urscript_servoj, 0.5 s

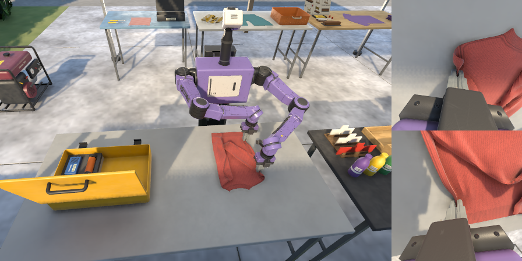R joints 88 -9 77 93 -62 -98 131, 312 135 14, 0 -8 -100, 2 -100 8, 5. L joints 75 37 95 86 -68 -99 80, 552 153 16, 0 -8 -100, 2 -100 8, 4. Torso joints 700. Base. Camera 1225 -284 999, -71 8 -70, 8 100 3
servoj([1.5325, -0.1519, 1.3363, 1.6212, -1.0891, -1.7042, 2.2850]) # right
rq_move(242) # right
servoj([1.3158, 0.6500, 1.6603, 1.4963, -1.1862, -1.7256, 1.3888]) # left
rq_move(243) # left
set_torso([0.700])
set_base([0.000, 0.000, 0.0000])

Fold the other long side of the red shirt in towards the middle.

servoj([1.5336, -0.1290, 1.3400, 1.6409, -1.0921, -1.6947, 2.2752]) # right
rq_move(255) # right
servoj([1.3249, 0.6390, 1.6521, 1.4916, -1.1836, -1.7321, 1.3997]) # left
rq_move(239) # left
set_base([0.000, 0.000, -0.0005])
